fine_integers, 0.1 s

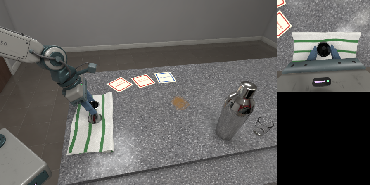R 225 419 67, 27 29 -92, 72 -70 0, 42. Camera 618 110 518, -41 66 -63, 83 55 3
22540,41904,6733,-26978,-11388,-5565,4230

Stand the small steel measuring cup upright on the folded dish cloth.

22520,41894,6521,-26980,-11375,-5549,3244
